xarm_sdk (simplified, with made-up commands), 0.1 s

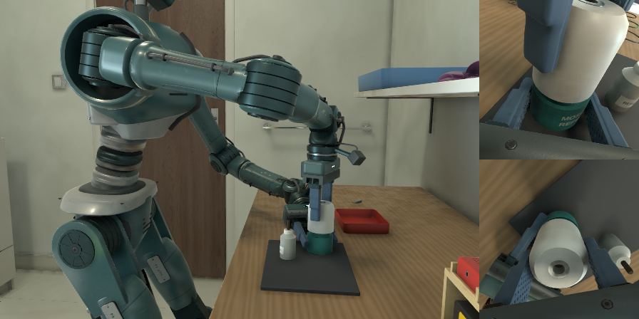R 447 -36 880, 0 0 -100, -42 -91 0, 57. L 446 -34 811, 26 -90 -33, -96 -28 0, 57. Base. Camera 376 -945 1129, -12 98 -14, 99 12 0
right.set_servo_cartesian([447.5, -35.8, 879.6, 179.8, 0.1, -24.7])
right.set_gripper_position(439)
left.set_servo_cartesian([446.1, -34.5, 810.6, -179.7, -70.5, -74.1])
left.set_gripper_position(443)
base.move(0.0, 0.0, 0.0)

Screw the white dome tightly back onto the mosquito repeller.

right.set_servo_cartesian([446.5, -36.1, 874.6, 180.1, 0.5, -54.7])
right.set_gripper_position(365)
left.set_servo_cartesian([446.1, -34.6, 810.7, -179.6, -70.4, -74.3])
left.set_gripper_position(369)
base.move(-0.1, -0.2, 0.0)
